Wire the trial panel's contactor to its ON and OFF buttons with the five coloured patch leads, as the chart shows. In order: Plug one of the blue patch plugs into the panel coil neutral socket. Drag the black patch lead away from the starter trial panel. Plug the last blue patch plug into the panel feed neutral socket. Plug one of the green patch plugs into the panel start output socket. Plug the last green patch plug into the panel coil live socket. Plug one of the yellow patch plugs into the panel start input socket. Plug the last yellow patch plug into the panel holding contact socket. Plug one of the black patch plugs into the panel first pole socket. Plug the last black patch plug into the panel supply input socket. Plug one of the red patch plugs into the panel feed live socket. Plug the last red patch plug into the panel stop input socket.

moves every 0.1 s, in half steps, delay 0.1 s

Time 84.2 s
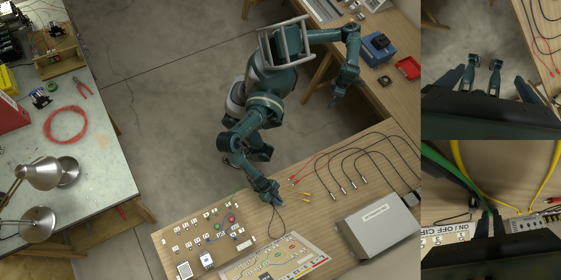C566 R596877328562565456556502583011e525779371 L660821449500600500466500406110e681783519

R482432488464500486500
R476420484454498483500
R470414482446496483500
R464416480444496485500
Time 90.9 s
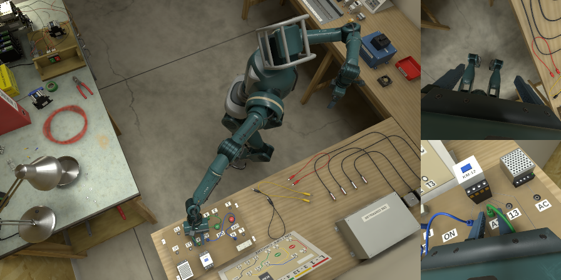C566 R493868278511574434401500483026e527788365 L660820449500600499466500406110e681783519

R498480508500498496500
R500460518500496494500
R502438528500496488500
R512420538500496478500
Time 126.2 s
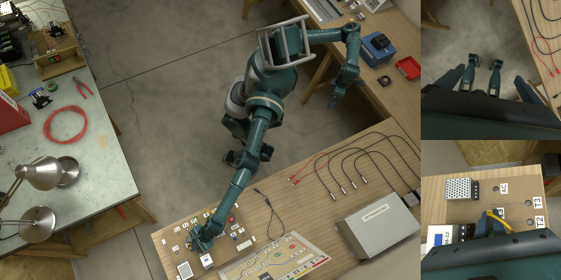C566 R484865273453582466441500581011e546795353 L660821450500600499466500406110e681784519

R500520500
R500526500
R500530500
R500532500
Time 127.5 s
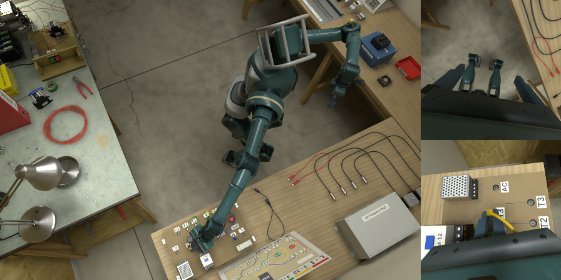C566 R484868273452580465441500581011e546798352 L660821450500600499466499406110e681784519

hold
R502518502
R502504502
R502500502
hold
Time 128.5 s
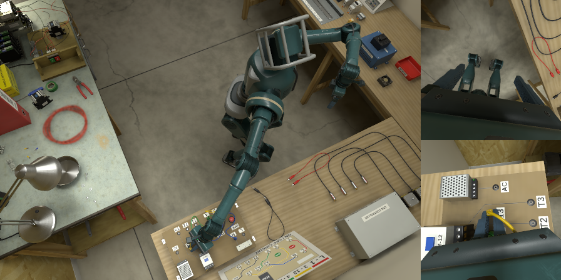C566 R484868273453582466441500581011e546798352 L660820449500600500466500406110e681783519

hold
R502496502
hold
hold
R500498500
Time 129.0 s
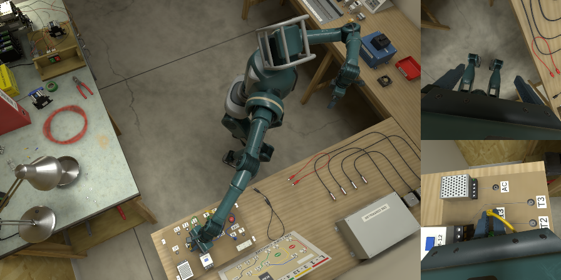C566 R484868273453582466441500581011e546798352 L660820449500600500466500406110e681784519

hold
hold
hold
R500498500500500500515
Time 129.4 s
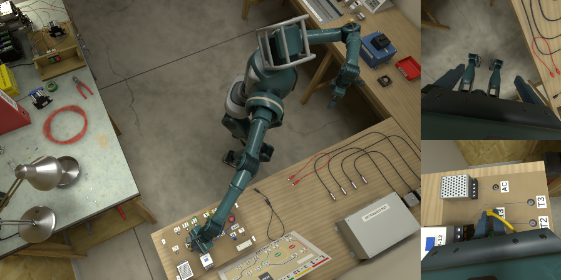C566 R484868273453582466441500581011e546798352 L660820449500600500466500406110e681784519

hold
hold
hold
R500500502
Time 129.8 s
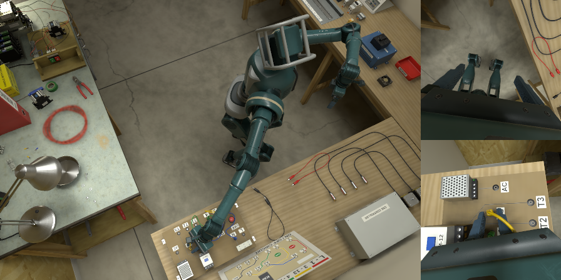C566 R484868273453582466441500581026e546798352 L660820449500600499466500406110e681784519

R506490504
R512474508
R520450514
R526430518
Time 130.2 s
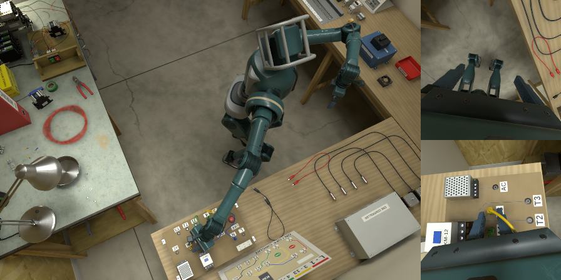C566 R486864274453582466441500581026e547794353 L660821449500600500466500406110e681784519

R528410520
R526400520
R522408514
R514426510
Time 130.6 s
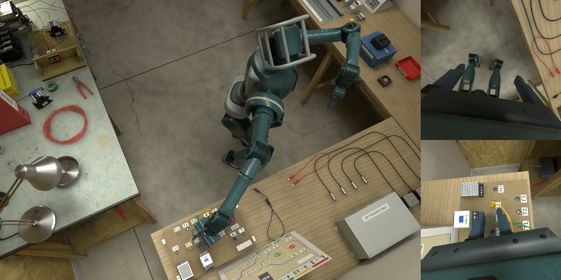C566 R492841279453582466441500581026e555774359 L660821450500600500466500406110e681784519

R506452506
R502474502e508490504
R500488500e508498500
hold
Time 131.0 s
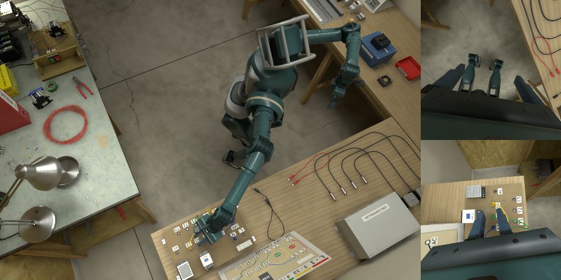C566 R493834280453582466441500581026e556770361 L660820449500600499465500406110e681783519

hold
hold
B500499498
B500497494
B500494488
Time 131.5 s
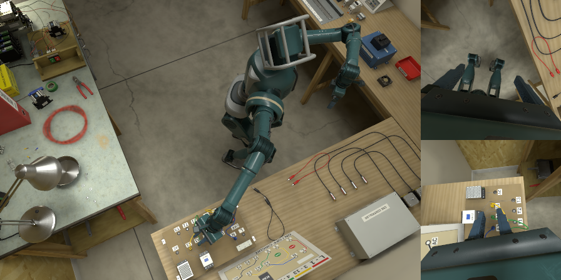C566 R492834280453582467442500582026e555770360 L659821448500600499465500406110e681784518

B500490482
B500488477
B500485472
B500483467
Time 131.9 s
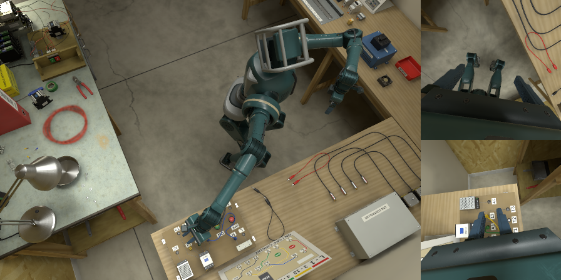C566 R476834282451582470448500585026e545770357 L655821438500600499458500409110e681784506

B499480462
B499478457
B499476453
B499473449
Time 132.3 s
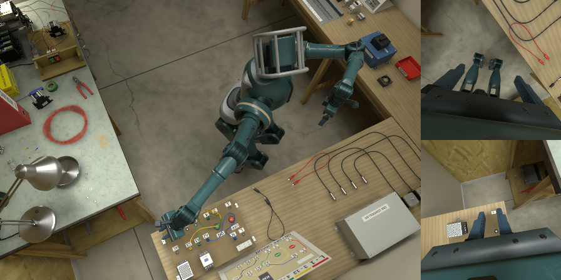C566 R451834286448582476458500591026e531770355 L646821422500600499449500414110e680784490

B499471446
B499470442
B499468438
B498466435
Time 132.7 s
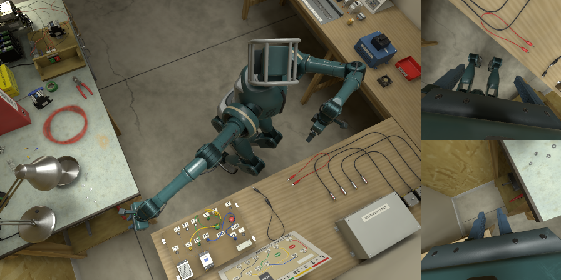C566 R408834302444582487476500597026e497770353 L627821396500600499433500426110e672784453

B498465433
B498464432
B498463429
B498463428
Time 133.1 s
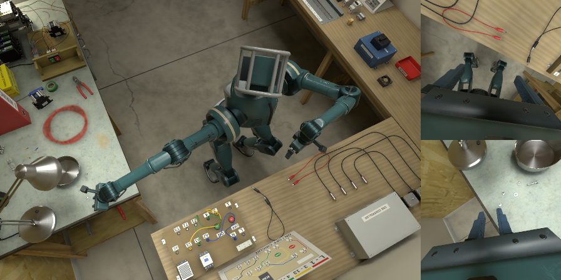C566 R366834328443582499498500600026e464770359 L600821373500600500418500442110e657783419

R500500500 B498462427
B498461426
B498461425
B498462426
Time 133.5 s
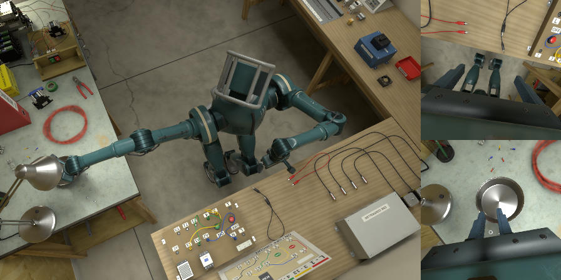C566 R333834359444582510518500598026e439770369 L571821358500600500408500460110e639783395

B497462426
B497462427
B498463429
B498464431
